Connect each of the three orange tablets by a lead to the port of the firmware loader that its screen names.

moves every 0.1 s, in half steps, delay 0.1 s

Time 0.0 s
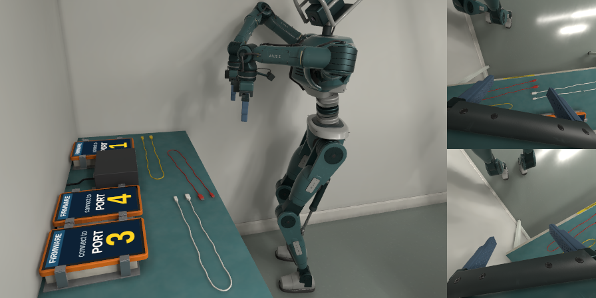C525 R514612633499600500494500400110e545521692 L521602538499600500493500400110e586544500

hold
B501501501
B503504504
B506508509
B509512513
B512515517
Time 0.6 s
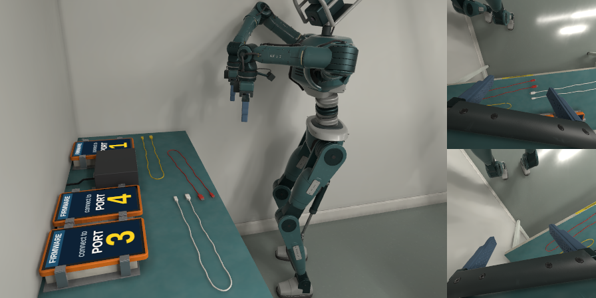C525 R512612630499600500495500400110e543521689 L521602536499600500494500400110e586544498

B514519521
B516522525
B519525528
B521528532
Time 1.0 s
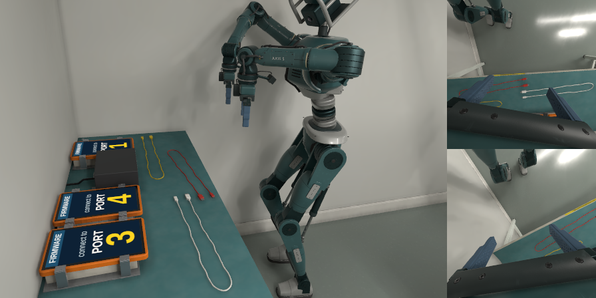C525 R506612616499600500501500400110e533521677 L521602522499600500500500400110e588544488

B523531535
B524534537
B525536539
B527537541
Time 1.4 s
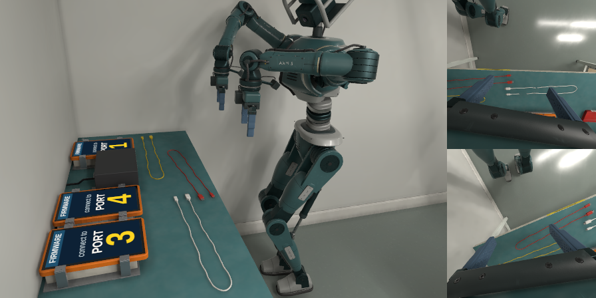C525 R497612592499600500511500401110e518521655 L522602500499600500511500401110e592544473

B528538542
B528539543
B528540544
B529540544
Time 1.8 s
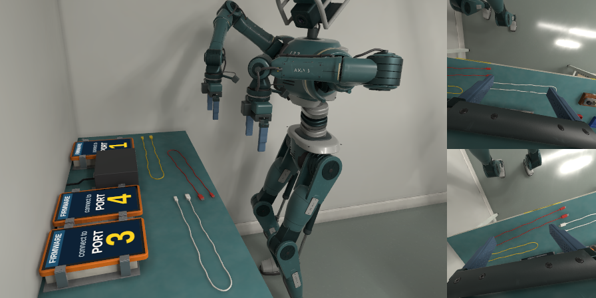C525 R490612561499600500524500403110e503521626 L526602473499600500523500403110e600545455

B529540544
B528539543
B527538542
B526536540
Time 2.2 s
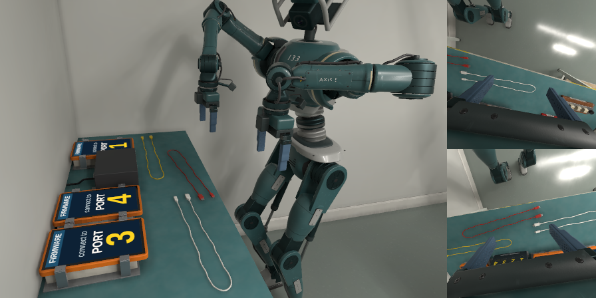C525 R488612527499600500537500407110e492521594 L535602445499600500536500407110e610545437

B525534538
B523532536
B522530533
B520527530
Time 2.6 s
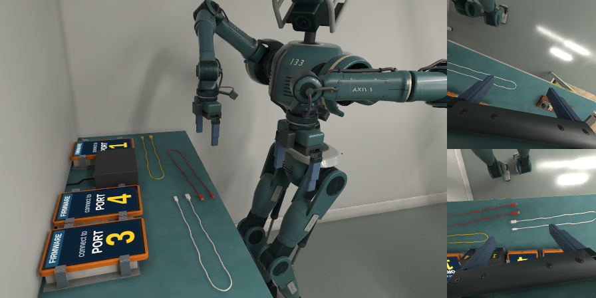C525 R489612498499600500547500412110e485521565 L545602422499600500547500412110e621545423

B518524527
B515521523
B513517519
B510513515
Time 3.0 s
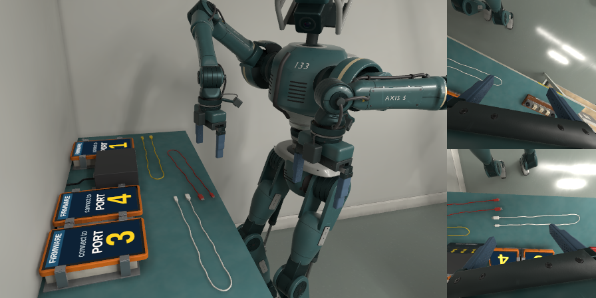C525 R492612478499600499554500416110e483521544 L555602406499600500554500416110e630545414

B507509511
B504506507
hold
hold
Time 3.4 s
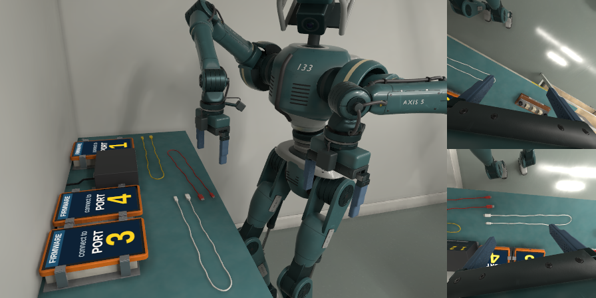C525 R494612469499600499557500418110e482521535 L559602400499600500557500418110e634544410

hold
hold
hold
R499502502500502500495
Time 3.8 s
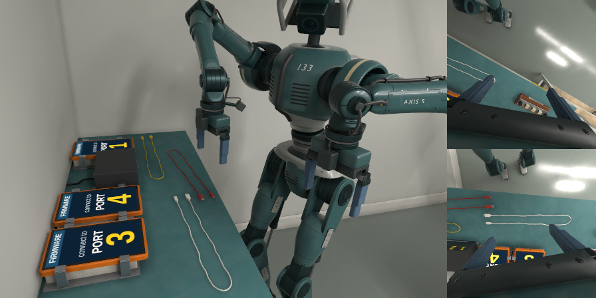C525 R494612469500600499557500418110e482521535 L559602400499600499557500418110e634544410

R497510514503512497500
R494520528505524491489
R490534543507536486500
R488544555507548481490e462526535
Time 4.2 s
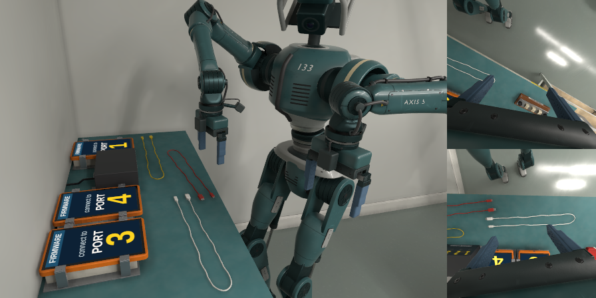C525 R493614472502600501550500413096e481521536 L559602400499600499557500418110e634544410

R489548560506554479500e444546554
R487548559506556479490e435562568
R487550559504556478500e439566578
R487550559501554479489e446572589
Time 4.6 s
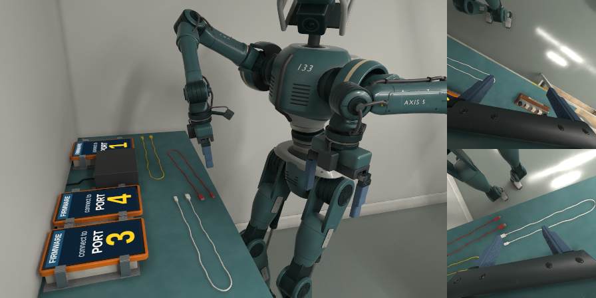C525 R490624484518598502513499401077e469530547 L559602400499600499557500418110e634545410

R487548557498554478500e454576600
R486546555496556477489e468572605
R484548554493556478500e481568610
R483548551491554479490e493570612
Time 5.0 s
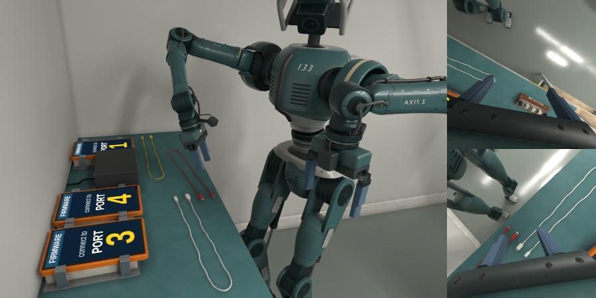C525 R487635497533594490471500404058e460546568 L559602400499600499557500418110e634545410

R483546551490554481500e505568619
R481546553487556483489e519562611
R479546552485556484500e530554609 Le498502499
R479548550485554484491e539550604
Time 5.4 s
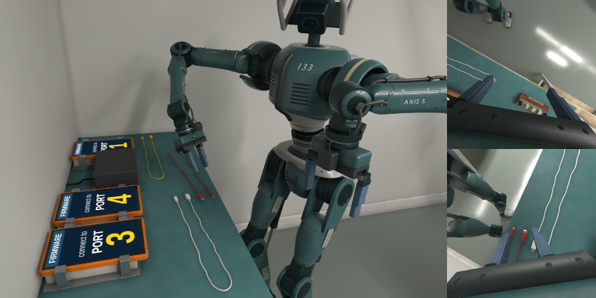C525 R483645509537587467435499424039e460560592 L559602400499600499557500418110e634544410

R480546542485550488500
R484546532486544491500
R493540512489528494500
R501536496494514498500
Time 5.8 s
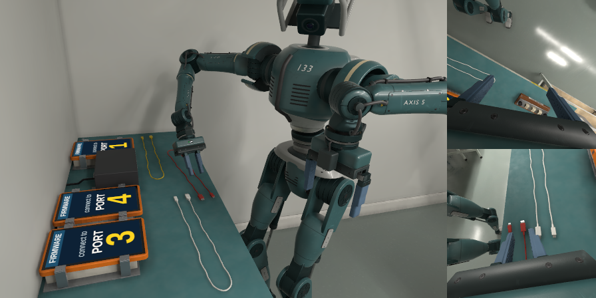C525 R479655518529578445411500454030e468569610 L559602400499600499557500418110e634545410

R504524489
R503514491
R502508494
R501506496
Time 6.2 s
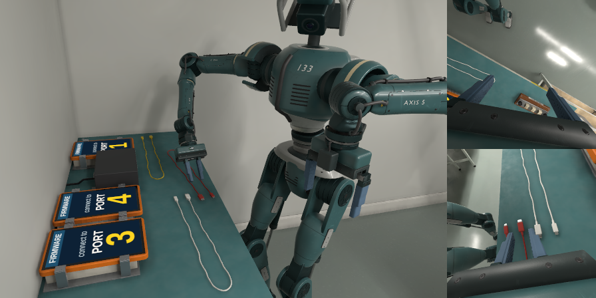C525 R480661517526577441409500459030e467572608 L559602400499600499557500418110e634545410

hold
hold
hold
R510514484
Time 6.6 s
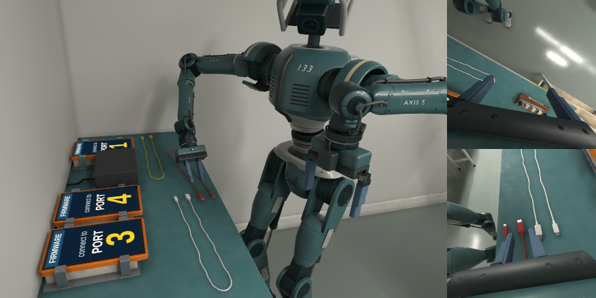C525 R480662516526577441409500459030e467572607 L559602400499600499557500418110e634545410

R517530470
R518542468500498500500
R513544475
R509538486
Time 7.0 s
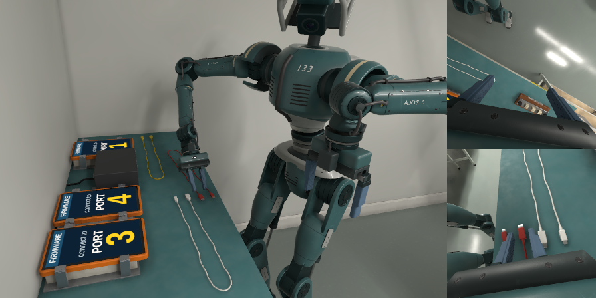C525 R483669511527577442409500458030e464575600 L559602400499600499557500418110e634545410

R503526497
R500514500
R498504499
hold
